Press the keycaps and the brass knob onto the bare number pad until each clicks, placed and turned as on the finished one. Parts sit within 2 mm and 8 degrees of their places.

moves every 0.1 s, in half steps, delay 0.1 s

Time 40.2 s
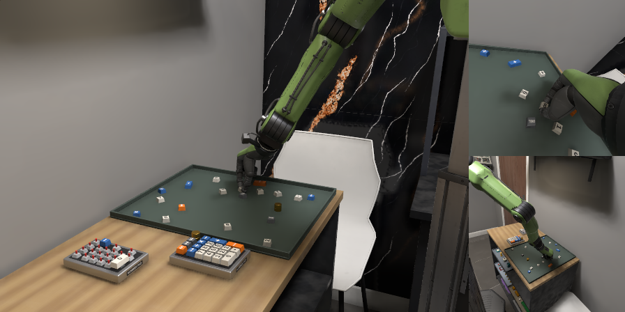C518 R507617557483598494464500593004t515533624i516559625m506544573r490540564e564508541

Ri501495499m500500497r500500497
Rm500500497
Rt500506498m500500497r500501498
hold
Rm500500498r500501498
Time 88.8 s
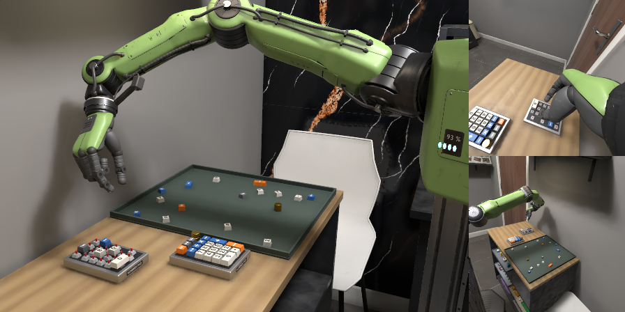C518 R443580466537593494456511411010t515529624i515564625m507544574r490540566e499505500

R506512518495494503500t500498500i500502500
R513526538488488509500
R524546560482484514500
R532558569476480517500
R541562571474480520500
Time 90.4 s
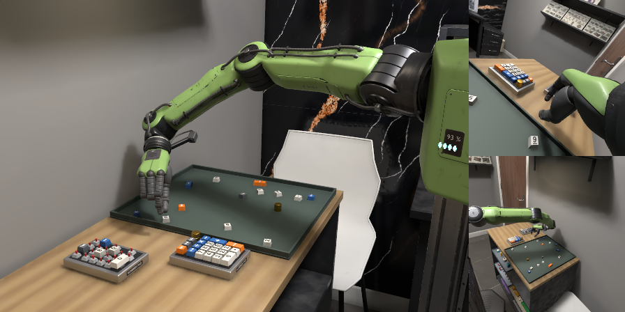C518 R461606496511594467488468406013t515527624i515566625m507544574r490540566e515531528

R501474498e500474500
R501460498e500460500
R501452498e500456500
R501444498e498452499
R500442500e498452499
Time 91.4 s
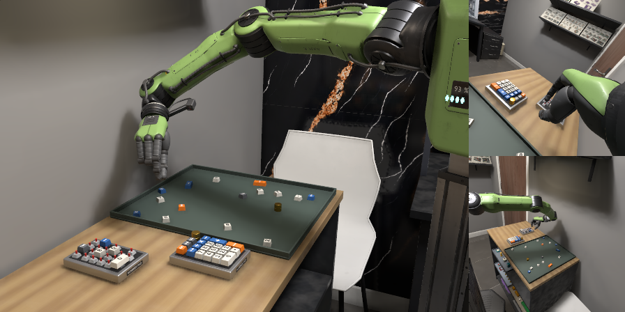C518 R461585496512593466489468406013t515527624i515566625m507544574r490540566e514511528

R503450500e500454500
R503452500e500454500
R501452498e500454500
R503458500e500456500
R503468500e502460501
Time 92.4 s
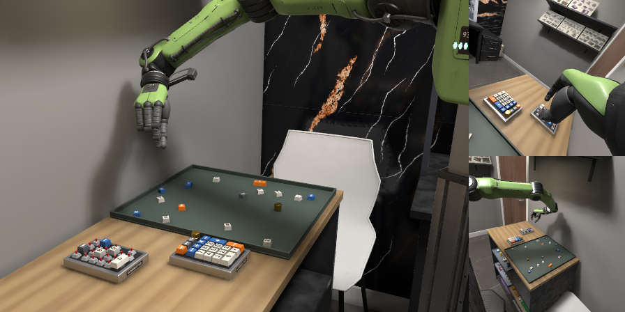C518 R461568496511594467488468406013t515527624i515566625m507544574r490540566e515493528

hold
R509512517500500503500
R519528538502500504500
R530544559503502505500
R539552574506502505500
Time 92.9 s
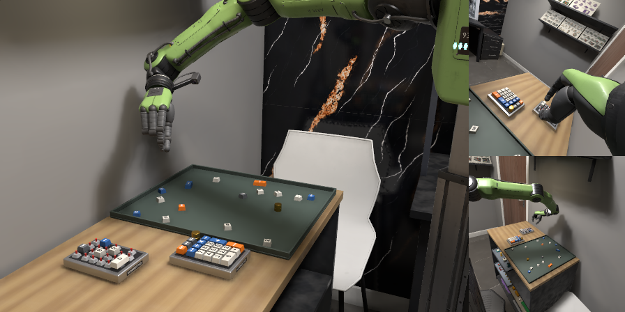C518 R464572501510594468489469406013t515527624i515566625m507544574r490540566e516495530

R548554581506502505500
R551550581508502506500
R553548582508502506500
R555546579509502507500
R558546579508504509500
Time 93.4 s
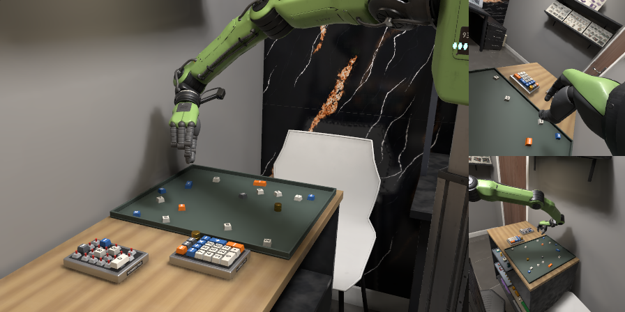C518 R476586523503596473488474404013t515527624i515566625m507544574r490540566e524502535

R561544578508504509500
R565542576510504510500
R566538575511504509500
R569534574511504509500
R570530576511504509500
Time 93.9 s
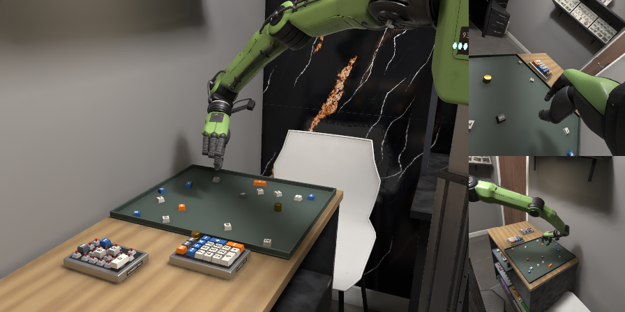C518 R493597544494598481487480403013t515527624i515566625m507544574r490540566e535509541

R574530574513506510500
R574530571513506510500
R577534568514506511500
R574538561516506512500
R563536547514506511500
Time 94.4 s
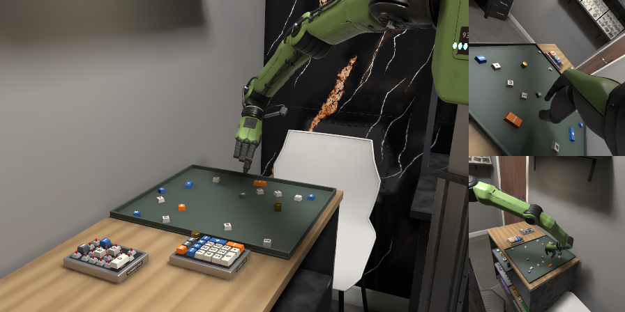C518 R512606563483598493483490402013t515527624i515566625m507544574r490540566e548515545

R546532529510506510500
R523524513508504506500
R506516502506502502500
R500508500
R500502500
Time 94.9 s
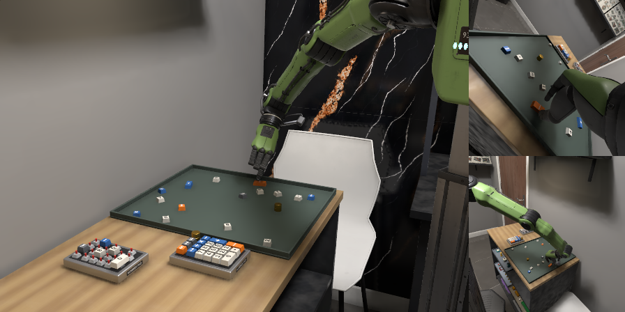C518 R520612569477597501480496402013t515527624i515566625m507544574r490540566e557519546

hold
hold
R500506500502502501500
R498512499503504502500
R498516499503504502500
R500516500503504502500
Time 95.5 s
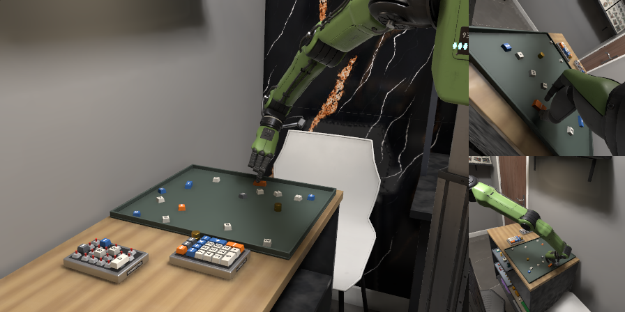C518 R520614569476597503478498403013t515527624i515566625m507544574r490540566e557520546

R500512500503502502500
R500510500502502501500
hold
R501502498500500500500
hold
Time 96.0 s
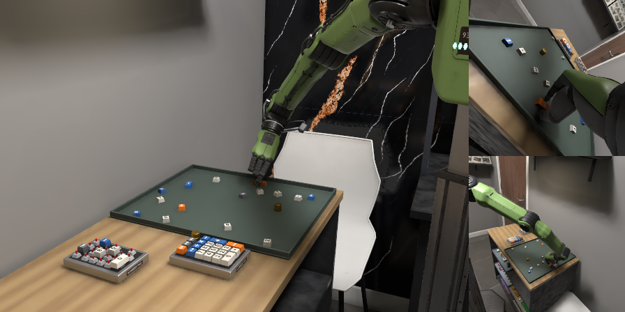C518 R520617569475597506476499403013t515527624i515566625m507544574r490540566e558521545

hold
Rt500504500i500497500
Rt500505500i500496500
hold
Rt500504500i500496500
Rt500504500i500496500
Ri500496500
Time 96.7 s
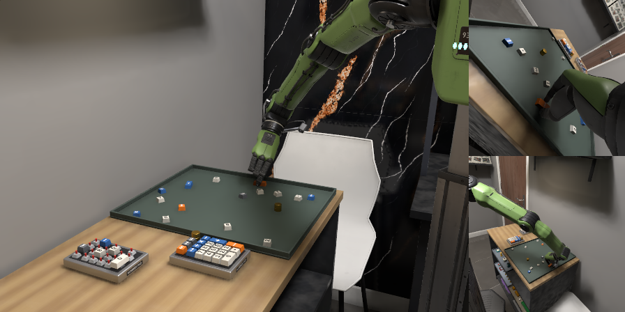C518 R520617569475597505476499403006t515532624i515562625m507544574r490540566e558521545

Rt501500500i500499500
Rt501504499i501495499m500500499r500500499
Rt501505498i501495498m500500497r500500497
Rt500506498i501494498
Rm500500497r500500497
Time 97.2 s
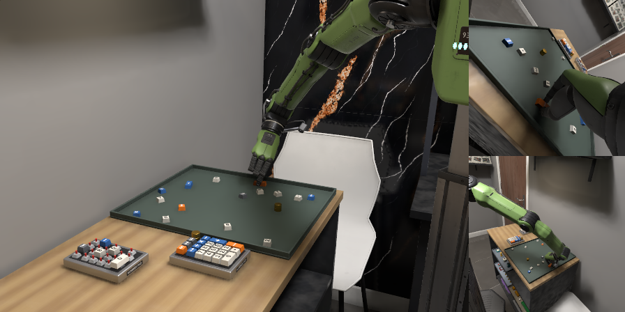C518 R520617569475597505476499403004t515534624i516560625m507544572r490540564e558521545

Rt500506499m500500497r500500497
Rm500500497
Rm500500497r500501498
hold
hold
R500492500498498499500
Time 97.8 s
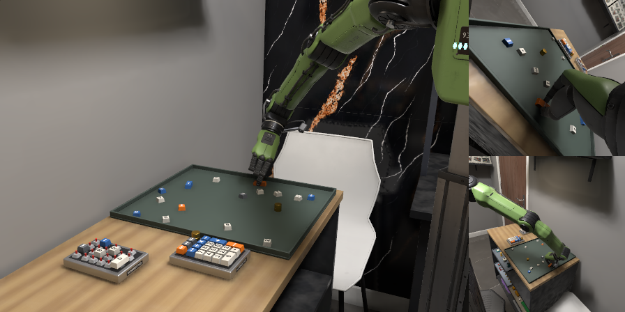C518 R520617569475597506476499403003t515534624i516560625m507544568r490541560e558521545

R499484502497498498500
R499478502495496496500
R496476499494496498500
R475470496495496496500
R450466489495494496500
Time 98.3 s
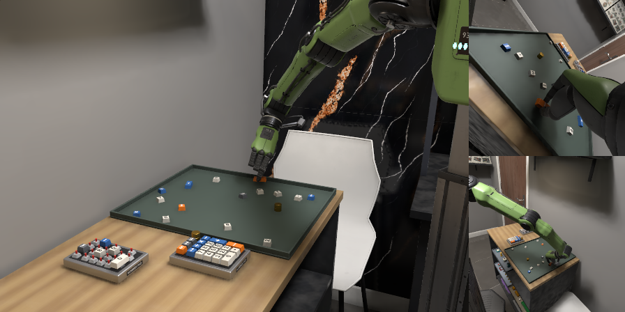C518 R520613569476597502478496402003t515534624i516560625m507544567r490541560e557519546

R426468475497494498500
R411476461498496499500
R407486453499498502500
R410492450499500504500
R412492446501500506500
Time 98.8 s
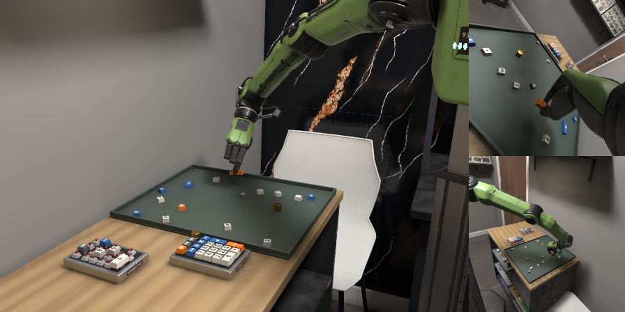C518 R500606562478598498482494402003t515534624i516560625m507544567r490541560e545515544

R412490444499500507500
R412486444499502507500
R413482442502502507500
R416478442502500507500
R419472441502500507500
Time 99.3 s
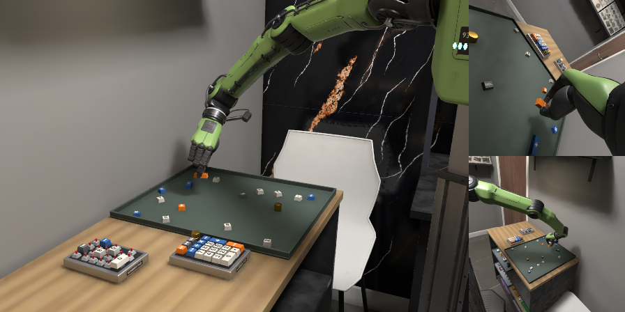C518 R477603547473596499482494402003t515534624i516560625m507544567r490541560e535511540

R420470440502502507500
R421468438502502507500
R425466436501502508500
R427464435503502510500
R429462432503504510500
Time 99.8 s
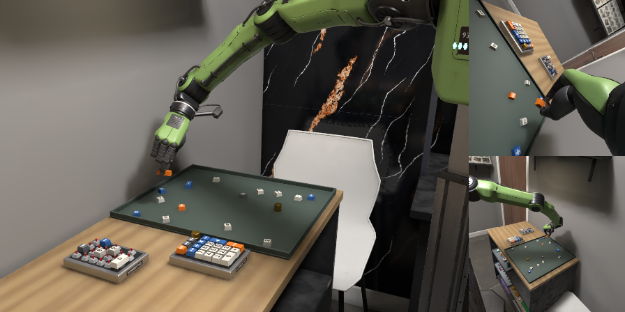C518 R456595531467594502481495402003t515534624i516560625m507544567r490541560e525505536

R432460431503504510500
R436456432503504512500
R439454435503504512500
R452460445503504510500
R468468460
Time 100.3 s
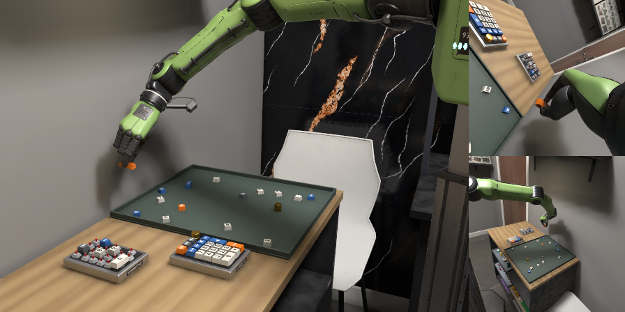C518 R438584513459591506478496403003t515534624i516560625m507544567r490541560e517497531

R483482479500500503500
hold
hold
hold
R500504500
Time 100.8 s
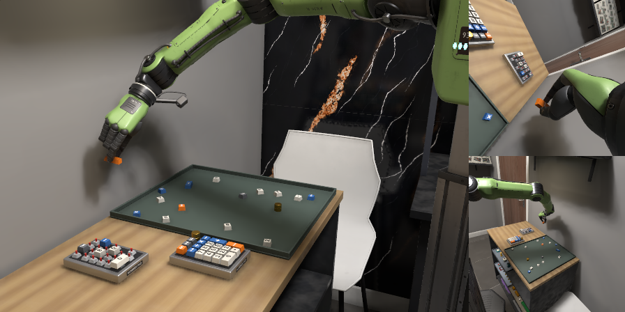C518 R433579508456590507477496403003t515534624i516560625m507544567r490541560e515494529

R501514498500500500500e500514500
R500530500t502506498m500500499r500500499e500528500
R500544500e500542500
R498554499e502550501
R498558499e503550502
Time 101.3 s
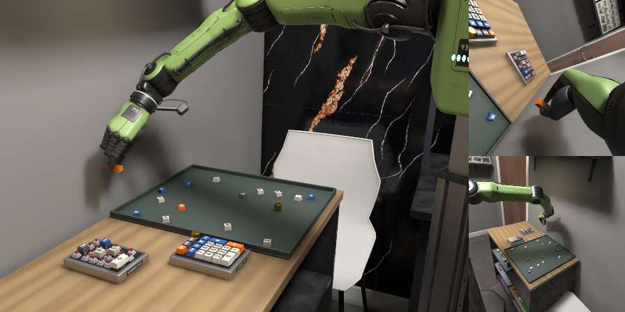C518 R433585508456590507477496403003t516534624i516560625m507544567r490541559e515500529

R497554500e503548502
R497548500e502546501
R496546499e500544500
R496548499e500546500
R496550499e500546500
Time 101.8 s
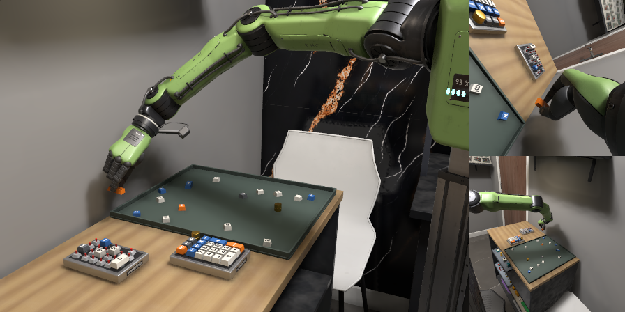C518 R433599508456589508476497403003t516534624i516560625m507544567r490541559e516513529

R497544500e498544499
R497530500t500506499e497534498
hold
hold
hold
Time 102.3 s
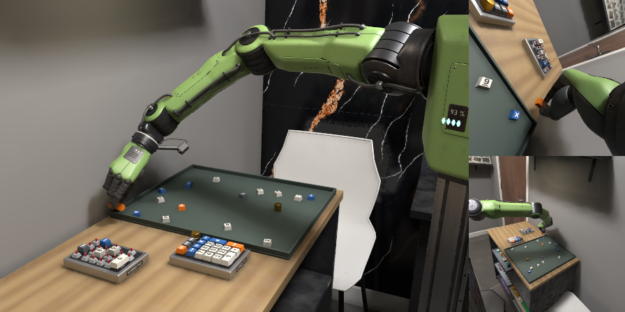C518 R433608508456590507477496403003t516534624i516560625m507544567r490541559e515522529

hold
hold
R495504483501504506500
R490504464501506511500
R484498442502508517500
